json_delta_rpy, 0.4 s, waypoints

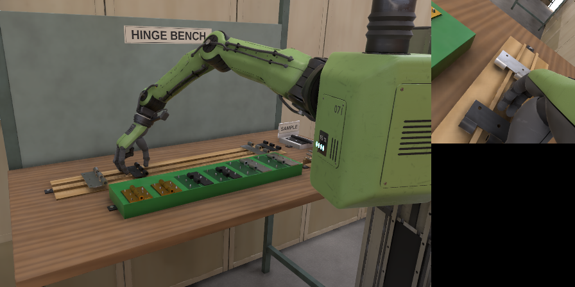R 474 -566 31, -14 -5 -99, 91 38 -14, 53, tips 15 13 125, 24 81 125, 6 81 126, -10 40 66. Base. Camera 413 497 431, -18 -94 -29, -98 18 2

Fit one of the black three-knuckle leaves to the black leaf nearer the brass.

{"arm": {"position": {"x": -0.1, "y": 0.5, "z": -7.9}, "rotation": {"roll": -1.5, "pitch": -0.6, "yaw": 0.0}, "thumb": {"thumb_x": -0.1, "thumb_y": 0.0, "thumb_z": 0.2}, "index": {"index_x": 0.0, "index_y": 0.2, "index_z": 0.0}, "middle": {"middle_x": -0.3, "middle_y": -0.4, "middle_z": 0.2}, "ring": {"ring_x": 0.0, "ring_y": 0.0, "ring_z": 0.1}}}
